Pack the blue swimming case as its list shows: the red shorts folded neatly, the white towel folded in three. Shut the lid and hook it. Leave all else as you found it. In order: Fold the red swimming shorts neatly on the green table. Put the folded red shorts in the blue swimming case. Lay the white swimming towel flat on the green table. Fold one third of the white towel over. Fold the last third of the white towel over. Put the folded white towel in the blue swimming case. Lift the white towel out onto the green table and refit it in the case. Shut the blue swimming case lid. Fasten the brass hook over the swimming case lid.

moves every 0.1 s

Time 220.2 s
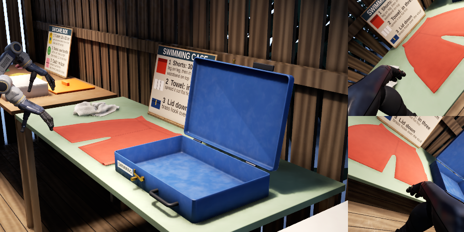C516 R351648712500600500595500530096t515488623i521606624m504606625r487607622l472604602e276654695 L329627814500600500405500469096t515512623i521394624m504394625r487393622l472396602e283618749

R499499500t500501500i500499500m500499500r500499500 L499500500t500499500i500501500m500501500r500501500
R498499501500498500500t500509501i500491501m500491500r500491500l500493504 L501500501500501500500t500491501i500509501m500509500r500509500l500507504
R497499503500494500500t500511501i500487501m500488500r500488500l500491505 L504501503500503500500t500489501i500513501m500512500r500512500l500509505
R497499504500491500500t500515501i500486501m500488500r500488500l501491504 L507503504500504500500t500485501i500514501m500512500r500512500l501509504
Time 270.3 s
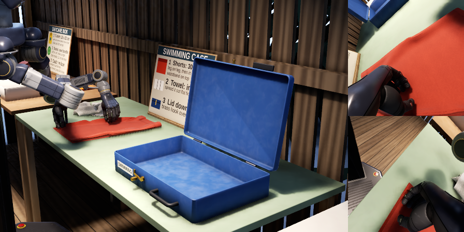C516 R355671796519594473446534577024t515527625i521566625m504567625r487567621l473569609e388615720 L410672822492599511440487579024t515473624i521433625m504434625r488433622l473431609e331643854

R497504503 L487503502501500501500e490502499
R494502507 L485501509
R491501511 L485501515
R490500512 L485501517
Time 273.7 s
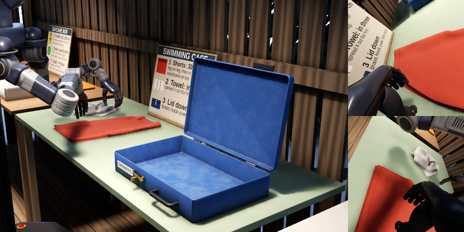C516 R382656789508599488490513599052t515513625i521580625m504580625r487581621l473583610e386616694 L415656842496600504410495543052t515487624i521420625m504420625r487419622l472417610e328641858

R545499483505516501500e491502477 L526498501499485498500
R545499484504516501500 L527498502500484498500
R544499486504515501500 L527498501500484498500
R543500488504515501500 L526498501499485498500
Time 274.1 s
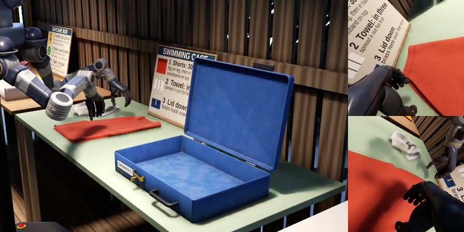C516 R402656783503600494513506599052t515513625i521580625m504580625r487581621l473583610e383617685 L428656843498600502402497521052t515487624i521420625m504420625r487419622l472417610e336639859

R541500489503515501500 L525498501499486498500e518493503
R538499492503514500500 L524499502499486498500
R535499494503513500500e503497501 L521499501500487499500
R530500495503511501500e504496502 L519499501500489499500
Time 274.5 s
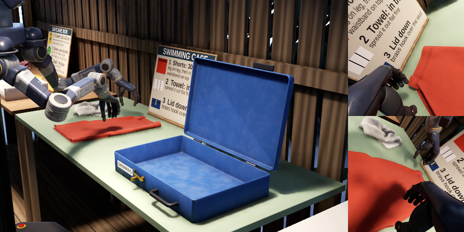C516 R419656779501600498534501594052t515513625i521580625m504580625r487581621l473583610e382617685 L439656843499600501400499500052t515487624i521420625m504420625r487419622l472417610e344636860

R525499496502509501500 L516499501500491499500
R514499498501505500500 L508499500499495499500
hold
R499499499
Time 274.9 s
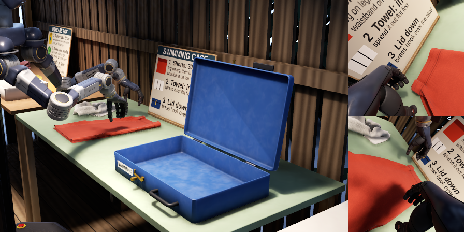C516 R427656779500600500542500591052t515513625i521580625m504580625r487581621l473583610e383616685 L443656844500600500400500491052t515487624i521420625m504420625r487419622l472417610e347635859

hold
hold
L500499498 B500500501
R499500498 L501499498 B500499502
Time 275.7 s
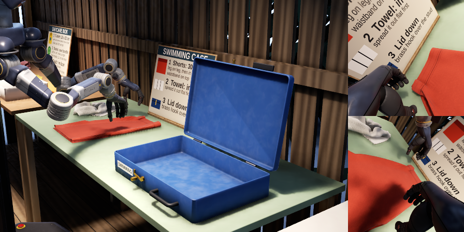C516 R426656779500600500542500591052t515513625i521580625m504580625r487581621l473583610e384617685 L443656844500600500400500491052t515487624i521420625m504420625r487419622l472417610e347635859

R499500495500502500500 L503499493500502500500 B500497509
R499500495500502500500 L504499493500502500500 B501496511
R499499494500503499500 L504499492500502500500 B501495512
R500499492500503499500 L505499491500503500500 B501495513
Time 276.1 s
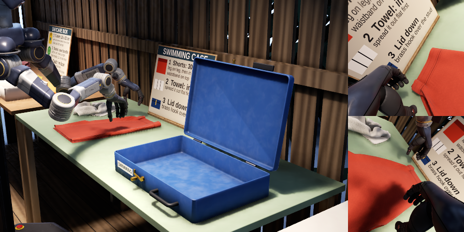C516 R426656779500600500542500591052t515513625i521580625m504580625r487581621l473583610e386617684 L443656844500600500400500491052t515487624i521420625m504420625r487419622l472417610e347634858

R500499492500503500500 L506500491500503500500 B501495514
R499499492500503500500 L506499490500503499500 B501494515
R499500491500503500500 L507499490500503499500 B502494517
R499500490500503500500 L507499488500503500500 B502494518
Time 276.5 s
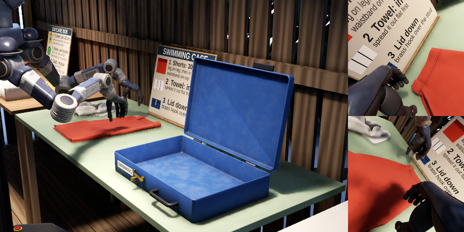C516 R426656779500600500542500591052t515513625i521580625m504580625r487581621l473583610e389618683 L443656844500600500400500491052t515487624i521420625m504420625r487419622l472417610e346633857

R500499490500504500500 L508499488500504500500 B502493519
R499499490500504500500 L508499487500504500500 B501492519
R498499490500504500500 L508499487500504500500 B502492520
R499500489500504500500 L508498486500504500500 B502492521
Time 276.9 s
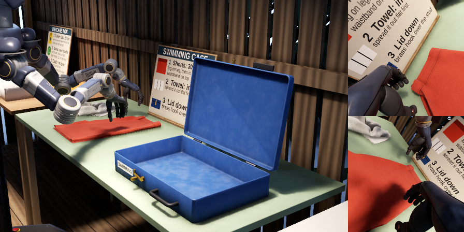C516 R426656779500600500542500591052t515513625i521580625m504580625r487581621l473583610e392620682 L443656844500600500400500491052t515487624i521420625m504420625r487419622l472417610e345631856

R500500489500504500500 L509499486500504500500e510493500 B502492522
R500499489500504500500 L510500486500505499500 B502492522
R499499489500504500500 L510499486500505499500 B502492523
R499500488500505500500 L510499485500504500500 B502491523
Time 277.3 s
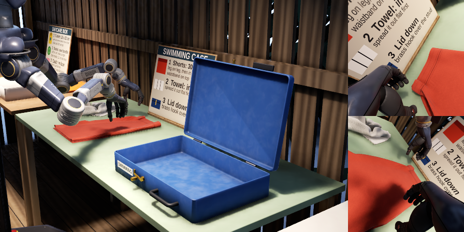C516 R426656779500600500542500591052t515513625i521580625m504580625r487581621l473583610e396621681 L443656844500600500400500492052t515487624i521420625m504420625r487419622l472417610e344629855

R499500488500505500500e496500491 L510499485500504500500 B502491524
R500499487500505500500 L510499484500505500500 B502491524
R500499488500505500500 L510499484500505500500 B502491524
R499499489500505500500 L510499485500505500500 B502491524
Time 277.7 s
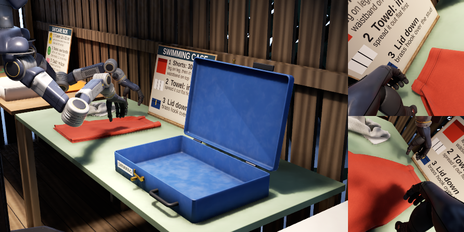C516 R426656779500600500542500591052t515513625i521580625m504580625r487581621l473583610e401622680 L443656844499600500400499491052t515487624i521420625m504420625r487419622l472417610e343627853

R500499488500505500500 L510499485500505499500 B502491524
R499500488500504500500 L510499485500505499500 B502491524
R499500488500504500500 L510499485500505500500 B502491524
R499499488500505500500 L510499485500504500500 B502491524
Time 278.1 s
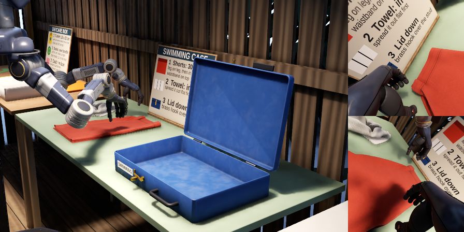C516 R426656779500600500542500591052t515513625i521580625m504580625r487581621l473583610e405623680 L443656844500600500400500492052t515487624i521420625m504420625r487419622l472417610e342625850

R500499488500505500500 L510499485500504500500 B502491523
R500500489500504500500 L510499486500505500500 B502491523
R500500489500504500500 L509499486500505499500e510494499 B502491523
R499499489500504500500 L509500486500504499500 B502492522
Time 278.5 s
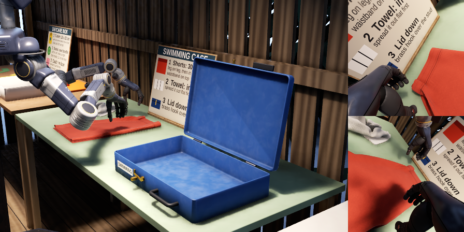C516 R426656779500600501542499591052t515513625i521580625m504580625r487581621l473583610e409625679 L443655844500600500400500491052t515487624i521420625m504420625r487419622l472417610e341623848

R499499490499504500500 L508500487500504500500 B502492521
R499500490499504500500 L508499487500504500500 B502492520
R499500490500504500500 L508499488500504500500 B502493519
R500499490500504500500e497500493 L508499488500503500500 B502493518
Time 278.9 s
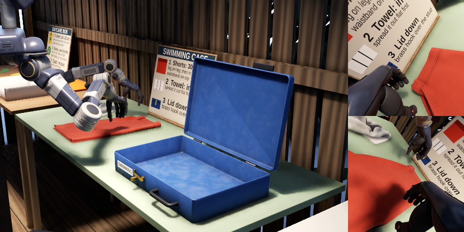C516 R426656779500600500542500591052t515513625i521580625m504580625r487581621l473583610e412627680 L443656844499600500400499491052t515487624i521420625m504420625r487419622l472417610e341622846

R500499492500504500500e498499494 L507499489500503499500 B502493518
R500499492500503500500 L507499490500503499500 B501494517
R499500492500503500500 L506499491500503500500 B501495516
R499500493500503500500 L505499491500503500500 B501495514
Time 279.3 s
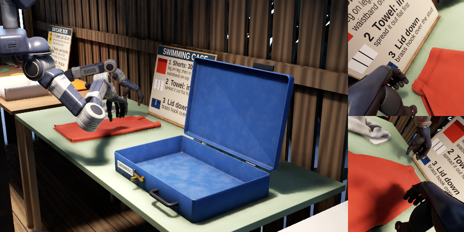C516 R426656779500600500542500591052t515513625i521580625m504580625r487581621l473583610e416627680 L443656844500600500400500491052t515487624i521420625m504420625r487419622l472417610e340620843

R499499494500502500500 L505499492500503500500 B501495513
R499499494500502500500 L505500493500502500500 B501495512
R499500495500502500500 L504499493500502500500 B501496511
R499500495500502500500 L503499493500502500500 B501496509
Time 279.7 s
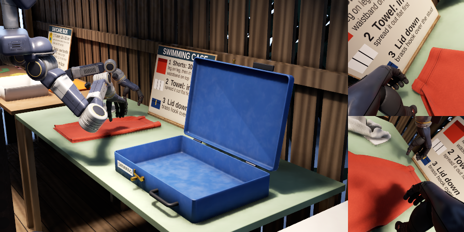C516 R426656779500600500542500591052t515513625i521580625m504580625r487581621l473583610e418628680 L443656844500600500400500491052t515487624i521420625m504420625r487419622l472417610e340620842

R499499496 L502499495 B501497508
R499499497500501499500 L502500496500501500500 B501498507
R499500497 L501500497 B500498505
R499500498500501500500 L500499498500501499500 B500498503
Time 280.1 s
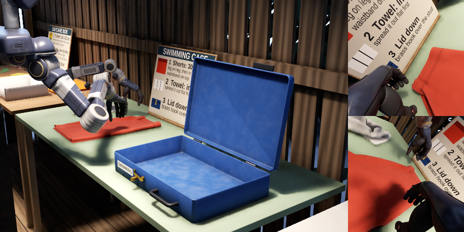C516 R426656779500600500541500591052t515513625i521580625m504580625r487581621l473583610e419628680 L443656845499600500400499490052t515487624i521420625m504420625r487419622l472417610e340619841

B500499502
L499499498
R499499500
L499500500
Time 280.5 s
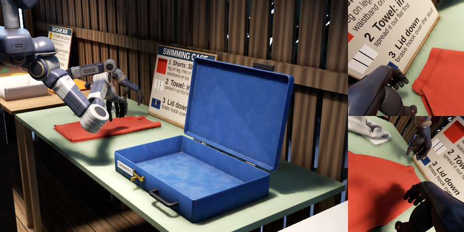C516 R426656779500600500542500591052t515513625i521580625m504580625r487581621l473583610e419628680 L443655844500600500400500491052t515487624i521420625m504420625r487419622l472417610e340619841

hold
hold
R500499500
R506499504
R513500509
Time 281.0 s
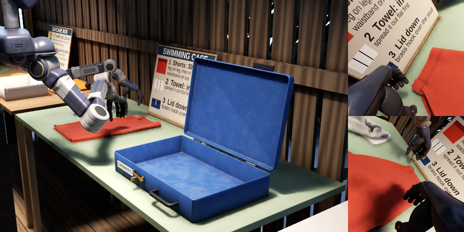C516 R428655780500600500542500591052t515513625i521580625m504580625r487581621l473583610e419628681 L443656844500600500400500491052t515487624i521420625m504420625r487419622l472417610e340619841

R517500512 L500500500
R520500514500501500500 L501501499
R522500515 L502501498
R523501516 L502501499500499500500
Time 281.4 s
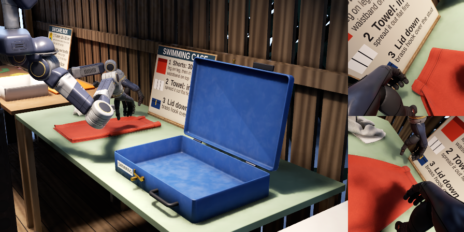C516 R436656786500600500542500591052t515513625i521580625m504580625r487581621l473583610e424625687 L444656844500600500400500491052t515487624i521420625m504420625r487419622l472417610e341619840

R525501517500501500500e512489516 L503501499
R526501517500502500500e512488517 L504502498
R526502518500502499500e510490519 L505502498500499500500
R526503518e509491521 L505503498
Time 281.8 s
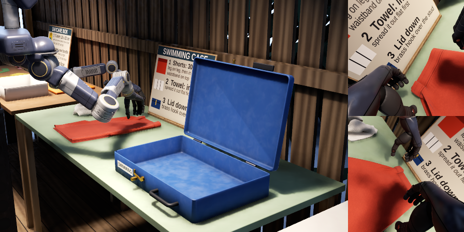C516 R448657794499600499544501590052t515513625i521580625m504580625r487581621l473583610e428621694 L446657844500600500401500489052t515487624i521420625m504420625r487419622l472417610e343619839

R527503519500502500500e508491522 L505504498500499501500
R526503519500502500500e507491523 L506504498500499501500
R526503518500502500500e506490523 L507504498
R525504517500502500500e505490524 L507506497500499500500
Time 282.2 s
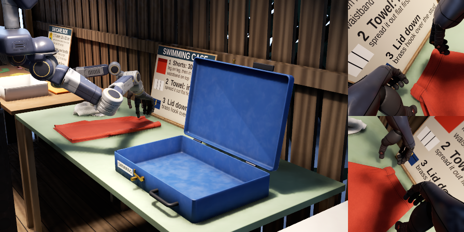C516 R460659803499600499546502589052t515513625i521580625m504580625r487581621l473583610e432616704 L449660843499600500401499488052t515487624i521420625m504420625r487419622l472417610e346617838

R525506518499502500500e504490527 L508507497500498501500
R525509519499502500500e502490531 L509509497500498502500
R523513517499503500500e500491531 L510511498500498502500
R519516514498503500500 L509514497500497502500
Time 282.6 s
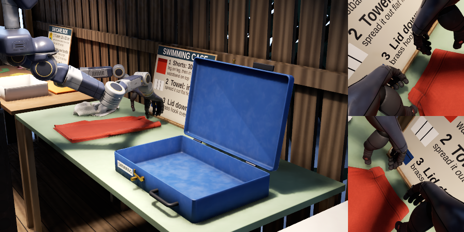C516 R471663811498600497549504587052t515513625i521580625m504580625r487581621l473583610e432612716 L453664842496600499401496485052t515487624i521420625m504420625r487419622l472417610e351615835

R511518508 L505516497
R504518502 L501516499
R499519499 L499517500
R498517499 L499516499
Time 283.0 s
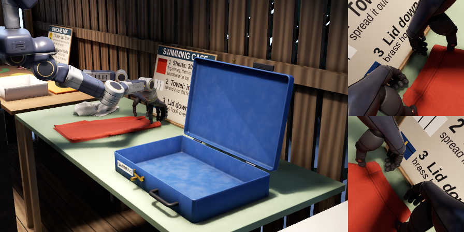C516 R475670814497600495550505586052t515513625i521580625m504580625r487581621l473583610e430613722 L455671842495600499402495483052t515487624i521420625m504420625r487419622l472417610e354616832

R499511499 L498509499
hold
L499499500
R498500499
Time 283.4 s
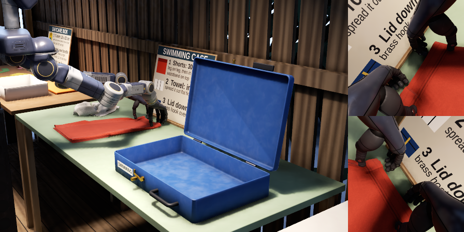C516 R474674814497600496550505586052t515513625i521580625m504580625r487581621l473583610e430614723 L455674842495600499402495483052t515487624i521420625m504420625r487419622l472417610e354617831

L499499499
hold
R499501499 L499501499
R499503500500499500500 L499502499
R499504500500498500500 L500503498
